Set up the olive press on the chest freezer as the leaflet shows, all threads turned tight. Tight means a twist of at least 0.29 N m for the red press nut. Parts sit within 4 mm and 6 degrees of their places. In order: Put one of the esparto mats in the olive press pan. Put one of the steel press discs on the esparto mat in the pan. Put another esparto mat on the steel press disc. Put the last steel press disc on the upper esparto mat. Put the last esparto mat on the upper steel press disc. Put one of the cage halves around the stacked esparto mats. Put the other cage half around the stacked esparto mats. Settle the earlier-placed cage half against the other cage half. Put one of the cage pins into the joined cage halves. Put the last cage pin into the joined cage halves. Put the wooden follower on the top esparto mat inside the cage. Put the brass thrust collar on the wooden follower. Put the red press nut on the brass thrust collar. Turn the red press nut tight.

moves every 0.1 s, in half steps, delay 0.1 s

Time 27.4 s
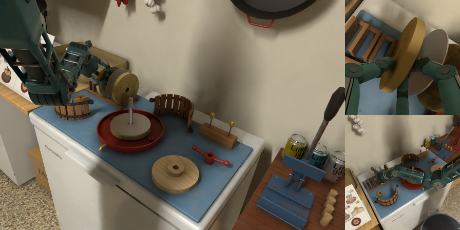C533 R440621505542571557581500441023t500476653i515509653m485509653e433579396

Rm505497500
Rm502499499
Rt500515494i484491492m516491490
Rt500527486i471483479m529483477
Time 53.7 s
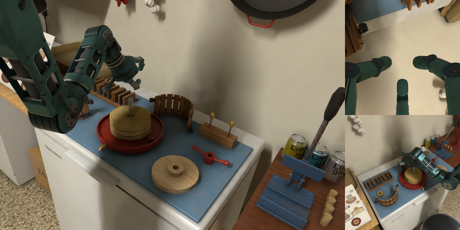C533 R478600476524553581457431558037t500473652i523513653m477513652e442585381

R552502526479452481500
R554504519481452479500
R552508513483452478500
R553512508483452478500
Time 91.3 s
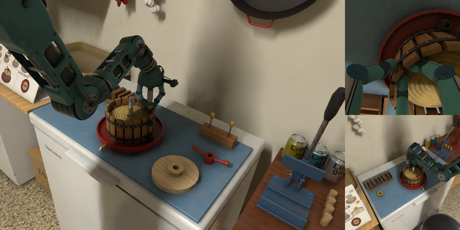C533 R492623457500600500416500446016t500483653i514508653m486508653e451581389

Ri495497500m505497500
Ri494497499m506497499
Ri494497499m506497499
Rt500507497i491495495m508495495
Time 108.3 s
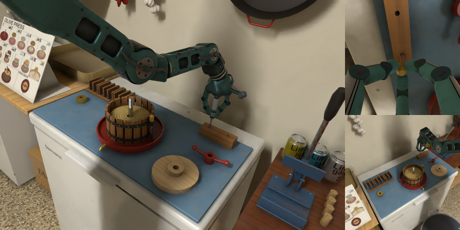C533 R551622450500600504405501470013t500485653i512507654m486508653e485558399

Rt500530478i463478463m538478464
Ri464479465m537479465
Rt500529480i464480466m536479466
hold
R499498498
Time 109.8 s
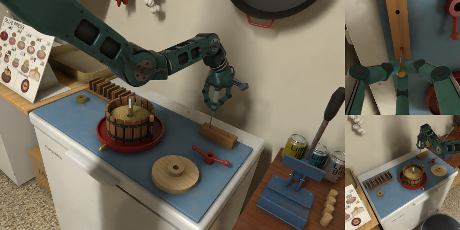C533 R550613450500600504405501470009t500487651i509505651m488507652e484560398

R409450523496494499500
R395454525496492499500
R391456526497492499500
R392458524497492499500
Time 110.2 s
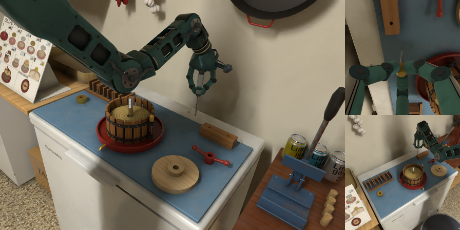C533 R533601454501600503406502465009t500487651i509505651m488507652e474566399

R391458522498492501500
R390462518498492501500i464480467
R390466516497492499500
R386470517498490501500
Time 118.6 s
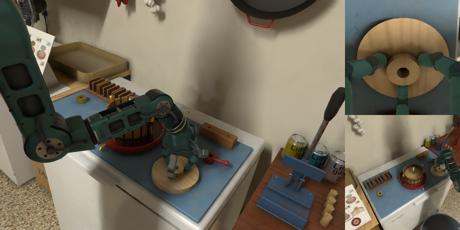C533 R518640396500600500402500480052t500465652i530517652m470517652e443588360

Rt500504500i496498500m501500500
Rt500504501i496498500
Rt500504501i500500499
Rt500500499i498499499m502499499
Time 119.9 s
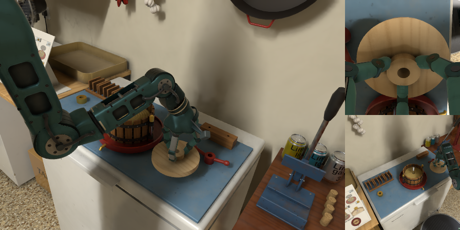C533 R517625402499600501402499480041t500473651i525515652m474515652e448588364

R468412573
R455420577503498501500
R443434579503496501500
R430446579501494502500
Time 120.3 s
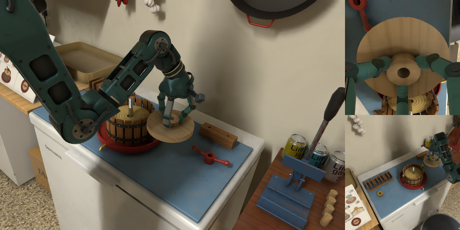C533 R510606417497600503402497479041t500473651i525515652m474515652e455585374

R422460579498494501500
R415472577498494501500
R410490573497496499500
R410504568497496497500
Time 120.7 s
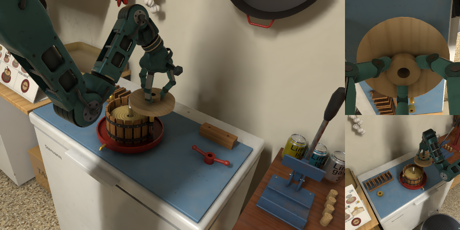C533 R494597434497600503403497475040t500473651i525515652m474515652e453582385

R425512555496496495500
R445514538i460477472m539479473
R472508519499500498500m539479473
Rm539479473
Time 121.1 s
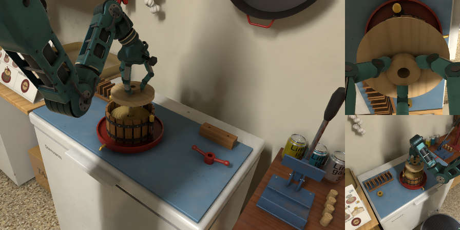C533 R477599446500600500404500473040t500473651i525515652m474515652e446581390

R502498499m539479473
Rm539479473
R500502500m539479473
R500512500499498503500m539479473
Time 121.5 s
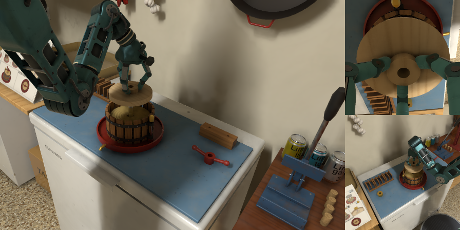C533 R477599447500600500404500473040t500473651i525515652m474515652e445581391

R500524500m539479473
R502528499m539479473
R501530497m539480473
R499538498m539480473
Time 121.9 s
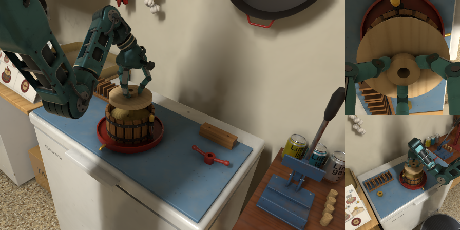C533 R477604447499600499404499472040t500473651i525515652m474515652e445582389

R500548500m539480473
R500552500m539480473
R499550498m539480473
R500538500m539480473
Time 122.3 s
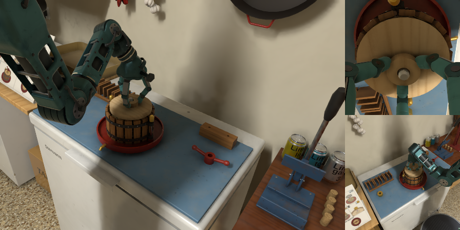C533 R477614447499600499404499472040t500473651i525515652m474515652e444583385

R500526500t500523489i468482481m532484482
R500512500t500508497i488493496m512494496
Rt500499500i500500501m500500501
Rt500499500i501500500m499500500
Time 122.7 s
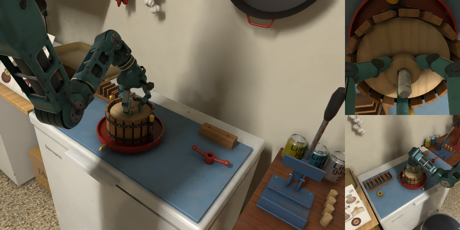C533 R477620447499600500404499472041t500473651i526515652m474515652e443584383

Rt500499500i501501500m499501500
Rt500498500i501501499m499501499
Rt500495500i504502500m496502500
Rt500494501i505503500m495503500
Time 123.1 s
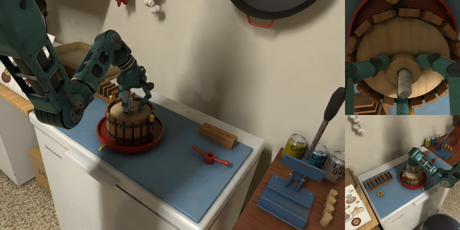C533 R477620447499600499404499472046t500470651i528516652m472516652e443584382

Ri505503500m495503500
Ri504502500m496503500
Rt500498500
Rt500497500i500500501m500500501
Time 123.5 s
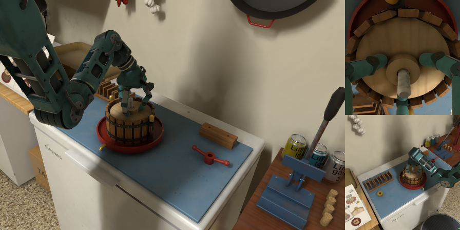C533 R477620447499600499404499472057t500465652i533519652m467519652e443584382

Rt500497501m501499501
Rt500500501i499499500m501499500
Rt500507499i492495498m508496498
R500498500t500501500i499499500m501499500
R498474501t500499500
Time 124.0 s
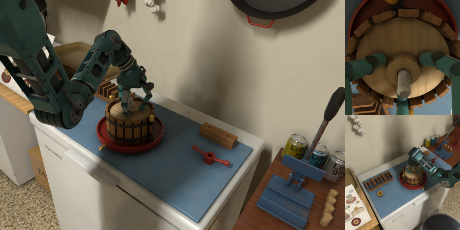C533 R477620447499600499404499472055t500464653i531518652m469518652e443584382

R497448503
R486438515500494500500t500499500
R469444529498488501500
R444460549496478499500
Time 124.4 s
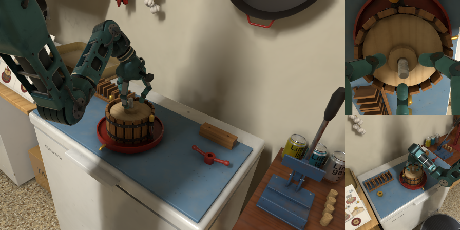C533 R475611448499600499404499471056t500464653i531518653m469518653e444583386

R425482568495470497500
R415504575497468499500
R415518575502468499500
R418528574504466499500
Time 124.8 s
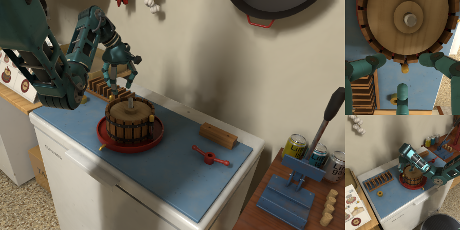C533 R461607461501600497412499452056t500464652i532518653m468518653e439579396

R422536571504466501500
R421542569507466502500
R420546567509466501500
R420548565511466501500
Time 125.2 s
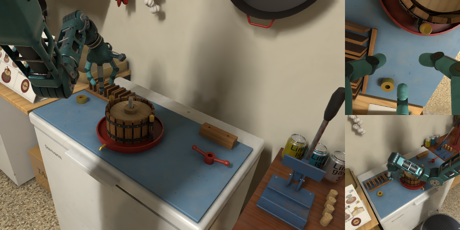C533 R443614476502600499427501432056t500464652i532518653m468518653e433575402

R421550563511464503500
R421552561513464502500
R423550556513466502500
R437542545513472502500
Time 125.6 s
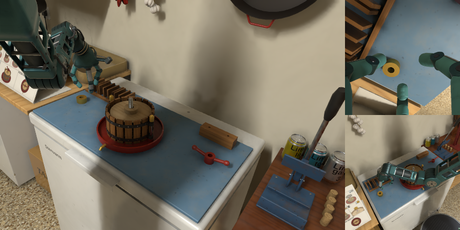C533 R425625490501600506448506415056t500464652i532518653m468518653e427571407

R454530533511478503500
R476516518
hold
R503500501503500501500
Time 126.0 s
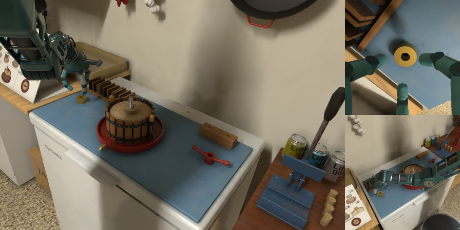C533 R415632498498599513462511408056t500464652i532518653m468518653e423568410

R502500499
R502504499
R502520499
R504538499
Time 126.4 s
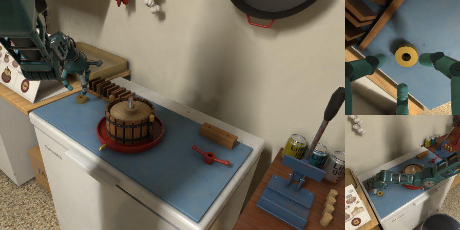C533 R415632498498599514462512408056t500464652i532518653m468518653e424568410

R504540501
R504536501t500503500i497498500m503499500
R502534499t500505500i495497500m504497500
R499532498t500505500
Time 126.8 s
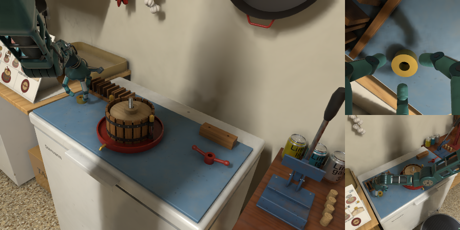C533 R416640498498599513462512408055t500464652i531518653m469518653e423567412

R500518500502498499500t500505500i495497500m504497500
Rt500505500i495497500m504497500
R501502497500500500500t500505500i495497500m504497500
Rt500505500i499500500m501500500
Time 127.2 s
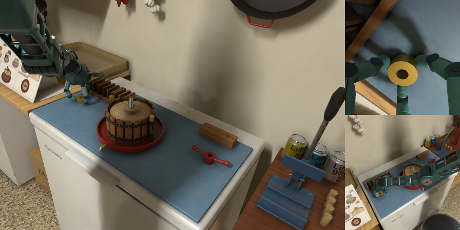C533 R416644498498599514463512408043t500471652i526515653m474515653e423565413

R500500500t500506498i491495497m509495497
Rt500519491i476486487m525486487
Rt500530484i463478474m538478475
Rt500532481i460477470m540477470
R500494500t500531482i461478471m540477471
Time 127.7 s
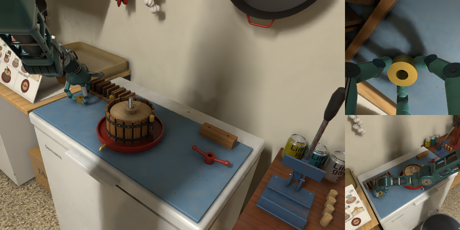C533 R416644498498599514462512408037t500474652i523513652m475514652e423565413

R500472500i462478472
R502448499
R514434491500504500500
R533432477498506501500
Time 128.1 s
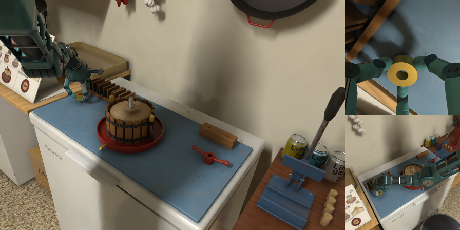C533 R416639498498599514462512408037t500475652i523513652m476514652e424568411

R554434460497510499500
R571436446497512499500
R579440439496514499500
R581442439496514499500
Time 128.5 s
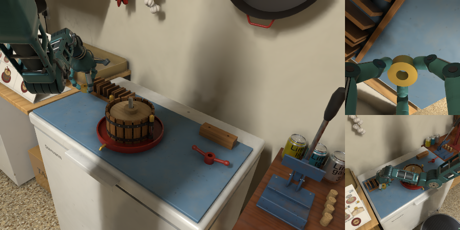C533 R426625490499599513456511411037t500475651i523513652m476514652e429575402

R581442437497514499500
R579444437497514499500
R580448433497512499500
R581452430497512499500
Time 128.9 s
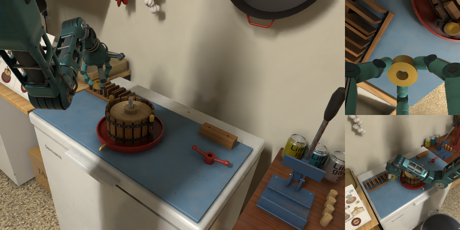C533 R444613476501599511447510416037t500475651i523513652m476514652e435580393

R582456428499514498500
R582464426502514499500
R583474424502514499500
R579484425503514501500
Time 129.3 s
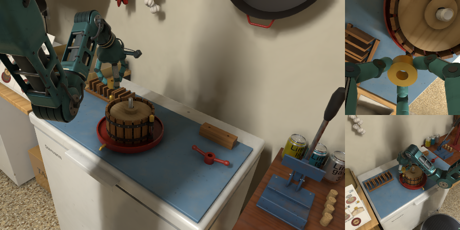C533 R461604461502599511440510421037t500475651i523513652m475514652e440583385

R566494437504510501500
R551500455504508499500
R526500477
hold
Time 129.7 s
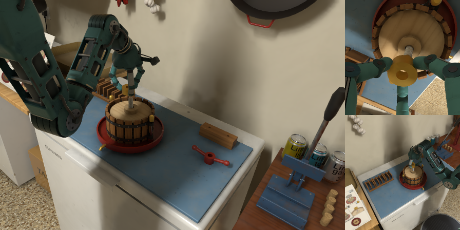C533 R476602447502599514433512426037t500475651i523513652m475514652e443586376

Ri461479472
Ri461479472
Ri461479472
R501498497i461479472
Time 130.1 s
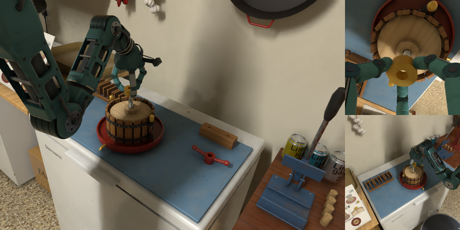C533 R476602447503599514433512427037t500475651i523513652m475514652e444586376

R501506497498500501500i461479472
R502522499497500503500i461479472
R502530499i461480472
R502528499i461480472
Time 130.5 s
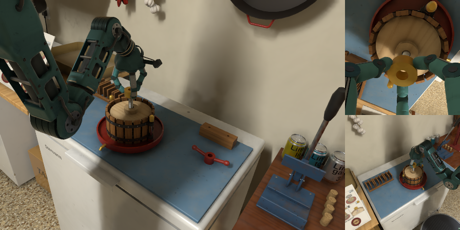C533 R477604446502599513433511427037t500475651i523513652m475514652e443586376

R500528500i461480472
R500534500i461480472
R499534498i461480472
R502528499i461480472
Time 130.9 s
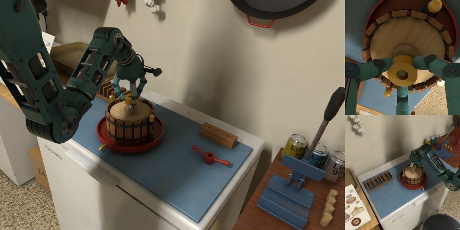C533 R477611447501599512433510427037t500475651i523513652m475514652e442587372

R500518500t500516493i478489489m523487489
Rt500499500i499500500m501500500
Ri501500500m499500500
Rt500499500i501501500m499501500
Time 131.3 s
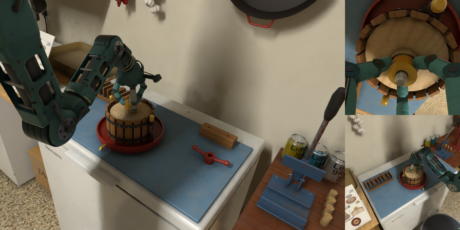C533 R477615447502599513433510427040t500473652i524514652m474515653e442587371

Rt500499500i501501500m499501500
Rt500498500i502501500m499501500
Rt500494500i506503500m496502500
Ri505503500
Rm498501500
hold
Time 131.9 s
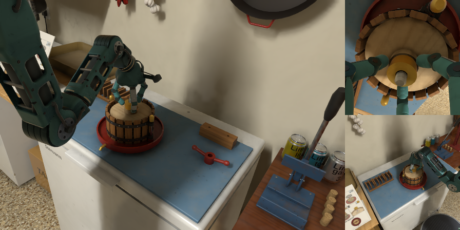C533 R477615446502599513433510427051t500467652i529517652m470517653e442587370

hold
hold
R504472499498502501500
R511446496499506503500t500501500i499499500m501499500
R539442484500520506500t500504499i494497498m506496498
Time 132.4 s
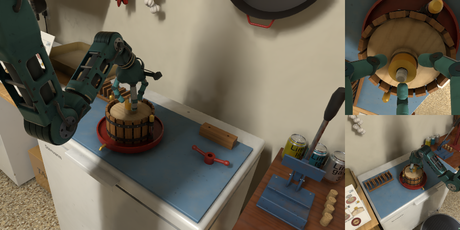C533 R477611446501599512432510427053t500466652i530517652m470517653e442587372

R569454468497534509500t500501500i499499500m501499500
R594482458494542508500t500504499i494496498m507496498
R605510454494542506500t500499501i502501501m498501501
R608530456495540504500
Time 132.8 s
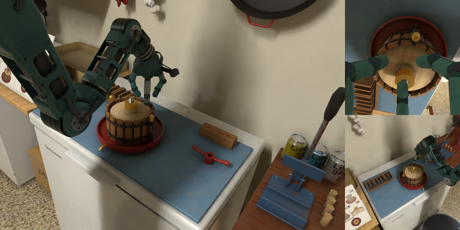C533 R493605439498599510415504447044t500469651i526515651m475515652e449585378

R604540457494538500500
R599546456492536500500m498501500
R599550456494534500500
R599554456493532498500
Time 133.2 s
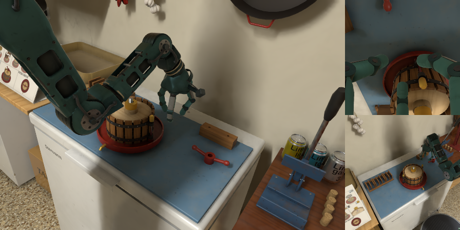C533 R516613429498600506404500473049t500467653i529517652m471516653e457583378

R597554457493532498500
R597554457495532497500
R594552458495530497500
R577544463496524499500
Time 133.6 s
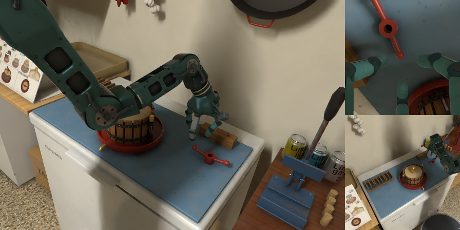C533 R537625420499600502400499497050t500467653i529517652m471517652e466580379

R557532474497516499500
R529516487499508496500
R508504498
hold
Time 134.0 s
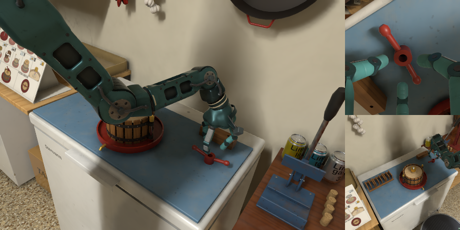C533 R548631415499600500400499507050t500467653i529517652m471517652e475575381

R498500501500500500500
hold
R500504500
R500522500
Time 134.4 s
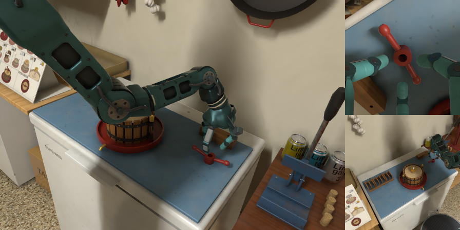C533 R547631415499600500400499507050t500467653i529517652m471517652e474575380

R498538501
R498542501
R499538503t500503500i498499500m502499500
R501536502t500505500i496498500m504498500
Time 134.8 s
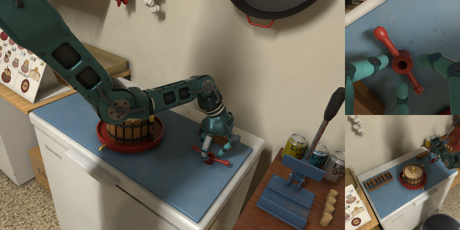C533 R547639415499600500400499507050t500467653i529517652m471517652e474575381

R500532500t500505500
R500520500t500505500i496498500m504498500
R500506500t500505500i496498500m504498500
Rt500505500i496498500m504498500
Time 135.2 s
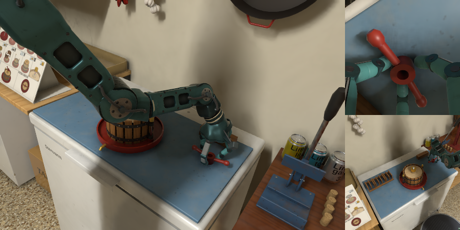C533 R547644415499600500400499507039t500474653i525514652m475514652e475575381

Rt500505500i496498500m504498500
Rt500500499i498499500m504498500
Rt500499500i500500499m504498500
Rt500507497i492495496m507496497
Rt500521491i476486487m521488487
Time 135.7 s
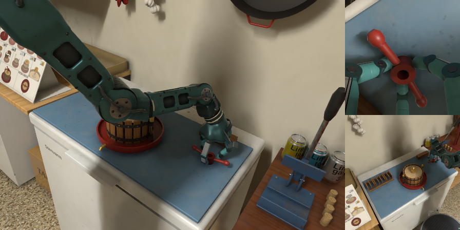C533 R547644415499600500400499507033t500476653i523513653m480512653e475575381

Rt500526487i469482481m529483481
hold
R500494500
R500472500t500525487i470483481m528484481
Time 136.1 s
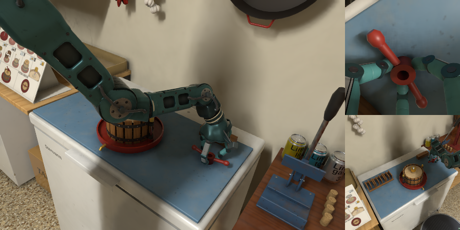C533 R547644415499600500400499507028t500478652i521512652m481511652e475575381

R499448503i469483480m529483480
R486434509500496500500t500527485i467481478m531482478
R468432518498490501500t500529484i465480476m533481476
R445434532499482503500t500532481i463479472m536480472
